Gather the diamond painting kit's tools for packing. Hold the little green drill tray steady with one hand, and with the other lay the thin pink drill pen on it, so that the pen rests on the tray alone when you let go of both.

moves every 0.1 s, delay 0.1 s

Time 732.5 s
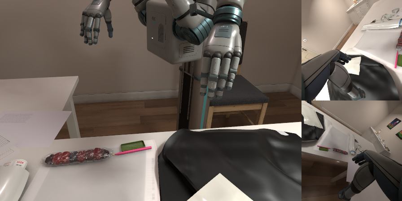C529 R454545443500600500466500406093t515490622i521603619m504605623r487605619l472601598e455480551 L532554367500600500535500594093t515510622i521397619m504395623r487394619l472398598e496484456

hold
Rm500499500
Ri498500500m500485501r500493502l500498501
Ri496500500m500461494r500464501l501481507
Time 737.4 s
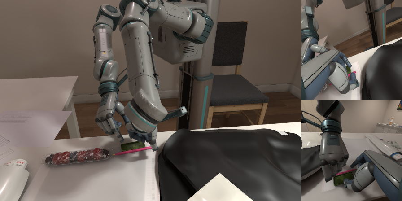C529 R477603382550583475463495407021t515520622i515575623m506536587r491532578l482533570e450536497 L497609377516599506536500407005t518470604i518435605m506464587r492469578l482468570e489516419

R498500501 L498504502
R498500501501500500500 L498504501
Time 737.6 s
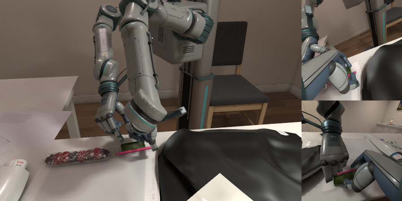C529 R477603382550583475463495407021t515520622i515575623m506536587r491532578l482533570e450536497 L496610377516599506536500407005t518470604i518435605m506464587r492469578l482468570e488517419

L497505501
R499499501 L497505501
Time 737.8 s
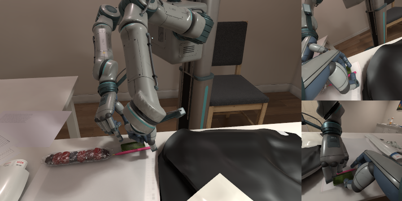C529 R476603382550583476463495407021t515520622i515575623m506536587r491532578l482533570e450536497 L496611378516599506536500407005t518470604i518435605m506464587r492469578l482468570e488517419

L498505501
R498500501 L499505501500501500500
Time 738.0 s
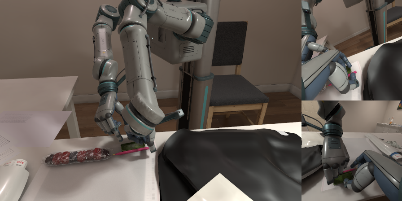C529 R476603382550583476463495407021t515520622i515575623m506536587r491532578l482533570e450536497 L495612378516598506536500407005t518470604i518435605m506464587r492469578l482468570e488518419

L499505501
R499500500 L499505501
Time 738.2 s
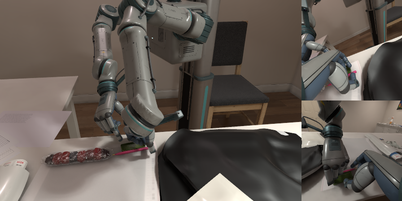C529 R476603383550583476463495407021t515520622i515575623m506536587r491532578l482533570e449536498 L495613378516598506535500406005t518470604i518435605m506464587r492469578l482468570e487519419

R499500501 L500505500
R498500501501500500500 L500505500
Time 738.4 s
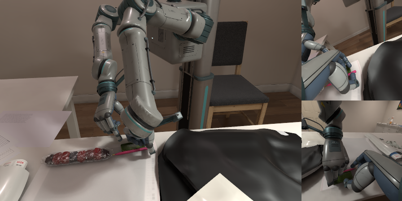C529 R475603383550583476463495407021t515520622i515575623m506536587r491532578l482533570e449536498 L495614378516598506535500406005t518470604i518435605m506464587r492469578l482468570e487520419

L500506500
R499500501 L500506500
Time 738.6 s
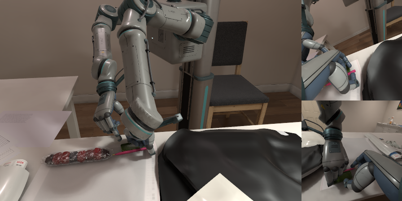C529 R475603383550583477463496407021t515520622i515575623m506536587r491532578l482533570e449536498 L495615378516598506535500406005t518470604i518435605m506464587r492469578l482468570e487520418

L500505500
L500505500
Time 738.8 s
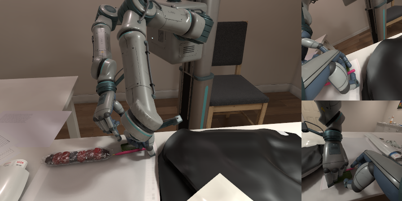C529 R475603383550583477463496407021t515520622i515575623m506536587r491532578l482533570e449536498 L495616378516598506535500406005t518470604i518435605m506464587r492469578l482468570e487521418

L500506500
L500500500
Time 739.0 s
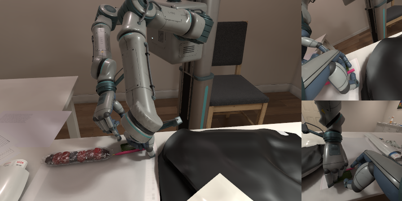C529 R475603383550583477463496407021t515520622i515575623m506536587r491532578l482533570e449536498 L495617378516598506535500406005t518470603i518435604m506464587r492469578l482468570e487522418

Lt500500501
hold
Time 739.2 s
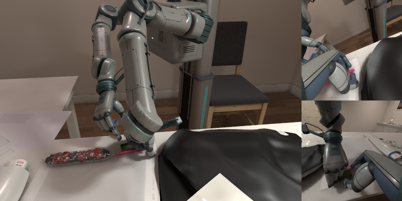C529 R475603383550583477463496407021t515520622i515575623m506536587r491532578l482533570e449536498 L495617378516599506535500406005t518470604i518435605m506464587r492469578l482468570e487521418

hold
hold
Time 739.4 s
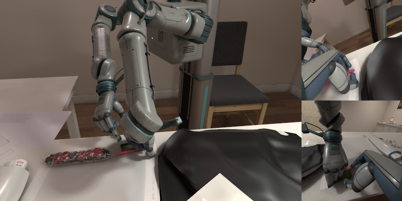C529 R475603383550583477463496407021t515520622i515575623m506536587r491532578l482533570e449536498 L495617378516598506535500406005t518470604i518435605m506464587r492469578l482468570e487521418

Li500500501
Lt500495500i501504500
hold
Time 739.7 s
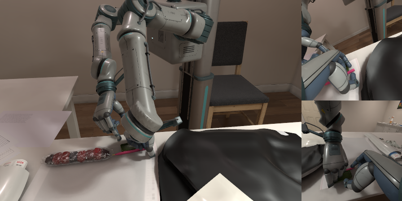C529 R475603383550583477463496407021t515520622i515575623m506536587r491532578l482533570e449536498 L495617378516598506535500406005t518470604i518435605m506464587r492469578l482468570e487521418

L500501499500500499500i501505499
Li500505499
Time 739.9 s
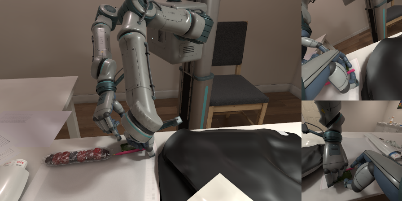C529 R475603383550583477463496407021t515520622i515575623m506536587r491532578l482533570e449536498 L495617378516598506535500406000t518466604i519438605m506464587r492469578l482468570e487521418

Lt500498500i500505499
Li501505499
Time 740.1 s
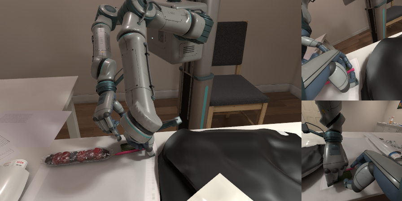C529 R475603383550583477463496407021t515520622i515575623m506536587r491532578l482533570e449536498 L495617378517598506535500406000t518465604i519441604m506464587r492469578l482468570e487522418

Lt500497500i501505499
Lt500497500i501505499
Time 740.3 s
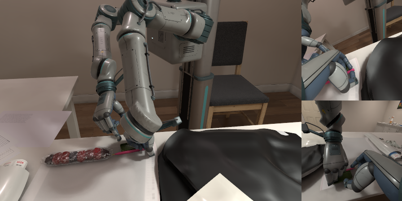C529 R475603383550583477463496407021t515520622i515575623m506536587r491532578l482533570e449536498 L495617378517598506535500406000t518464604i519444604m506464587r492469578l482468570e487522418

Lt500499499i500502499r500500499
Lt500496498i501504497m500500498r500501497l501500498
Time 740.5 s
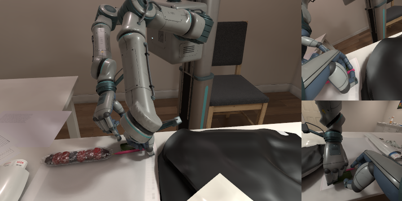C529 R475603383550583477463496407021t515520622i515575623m506536587r491532578l482533570e449536498 L495617378517598506535500406000t518463604i520445604m506464587r492469578l482468570e487521418

Lt500495497i501505496m501502496r500501496l501501497
Li501504497m501502496r500501496l502501496
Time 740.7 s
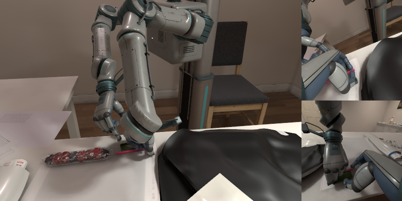C529 R475603383550583477463496407021t515520622i515575623m506536587r491532578l482533570e449536498 L495617378517598506535500406000t518463604i520446603m506464586r492469577l482468569e487522418

Li500504498m500502496r500501496l501501496
L500500500t500495497i500505497m500502496r500501496l502500496
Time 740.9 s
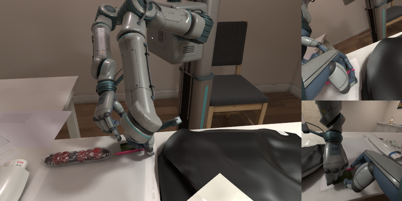C529 R475603383550583477463496407021t515520622i515575623m506536587r491532578l482533570e449536498 L495617378517598506535500406000t518462604i520446603m507466583r492470575l482469567e487522418

L502498500500500501500t500494497m500502496r500501496l501500496
L503495501t500495497i501505497m500501496r500501496l501500496
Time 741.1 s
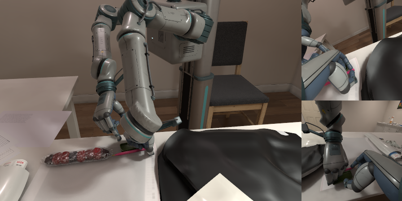C529 R475603383550583477463496407021t515520622i515575623m506536587r491532578l482533570e449536498 L495617378517598506535500406000t518462604i520446603m506467581r492470573l483469564e487521418

L504492501500500501500m500501496r500501496l501500496
L504490501500500501500m500501496r500501496l501500497
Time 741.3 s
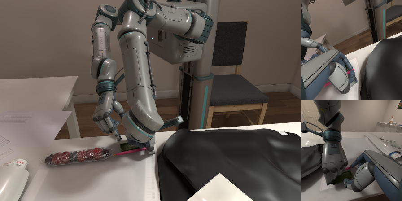C529 R475603383550583477463496407021t515520622i515575623m506536587r491532578l482533570e449536498 L496615378516599506535500406000t518462604i519446603m507467578r492471571l483469562e488520418

Lm500501496r500501496l500500497
L501498500t500496498m500500497l500500499
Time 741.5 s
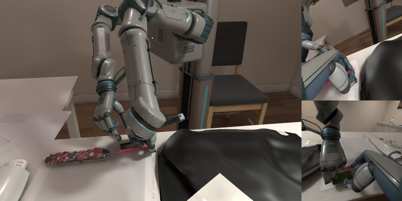C529 R475603383550583477463496407021t515520622i515575623m506536587r491532578l482533570e449536498 L497613378515599506535500406000t518462604i520446603m507468576r492471569l484469560e488518419

L500500500i501504498r500500497
Lm500499498r500499498
